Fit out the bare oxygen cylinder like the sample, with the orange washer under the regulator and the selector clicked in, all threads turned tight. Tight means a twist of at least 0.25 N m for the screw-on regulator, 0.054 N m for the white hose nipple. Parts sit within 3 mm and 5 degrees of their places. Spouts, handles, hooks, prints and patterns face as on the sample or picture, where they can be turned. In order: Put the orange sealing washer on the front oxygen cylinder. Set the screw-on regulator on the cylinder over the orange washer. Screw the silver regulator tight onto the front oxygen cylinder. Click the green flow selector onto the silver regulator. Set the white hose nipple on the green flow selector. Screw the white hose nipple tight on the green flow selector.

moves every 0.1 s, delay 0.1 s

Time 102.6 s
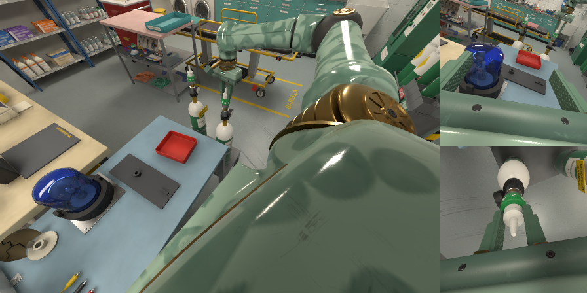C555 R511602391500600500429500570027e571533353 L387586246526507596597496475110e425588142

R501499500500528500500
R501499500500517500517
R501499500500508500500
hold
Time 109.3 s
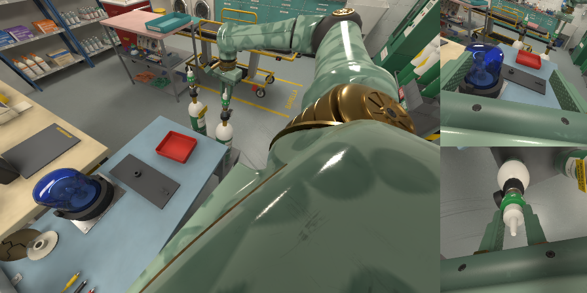C555 R511603391499600500427499568027e571534353 L387586246526507596597496475110e425588142

R501499500500511499500
hold
R500499499500501500500
hold
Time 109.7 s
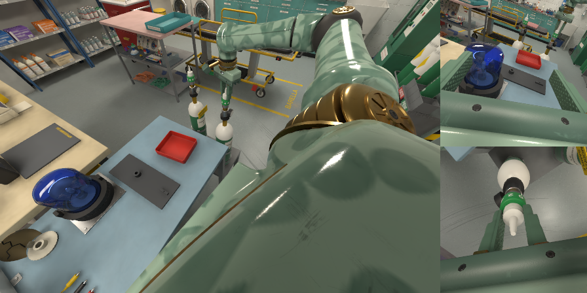C555 R511603391500600500437500578028e570533353 L387586246526507596597496475110e425588142

R500499499500500500533
hold
hold
hold
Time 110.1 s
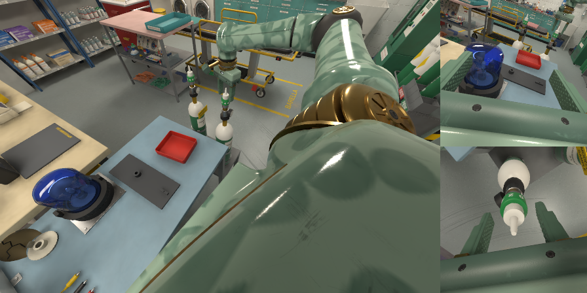C555 R511603391500600500437500578061e570533353 L387586246526507596597496475110e425588142

hold
R500499500
R500497500
R500492500
R501485500
R501475500
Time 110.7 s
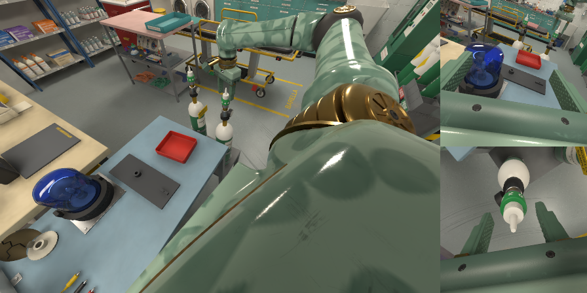C555 R511601391500600500437500578061e570533353 L387586246526507596597496475110e425588142

R499467498
R491464492
R483467484
R473479475
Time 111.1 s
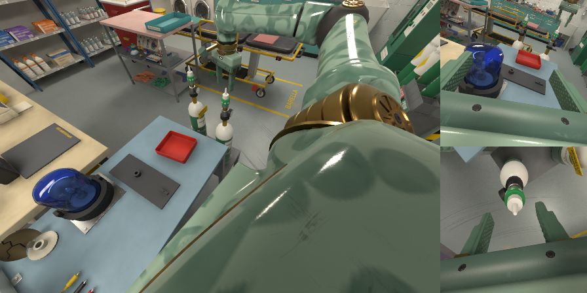C555 R508587389500600500437500578061e571530352 L387586246526507596597496475110e425588142

R467492469
R467500469
R471501473e481489504
R479500480
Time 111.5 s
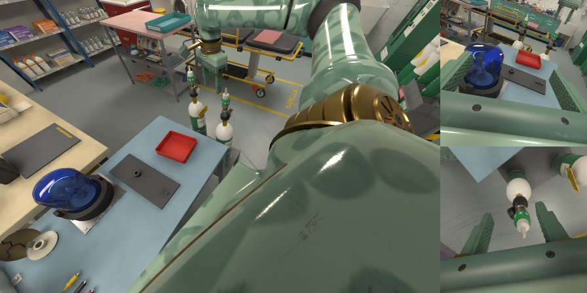C555 R495584377500600501437500578061e565526354 L387586246526507596597496475110e425588142

R486499487
R493499493
hold
hold
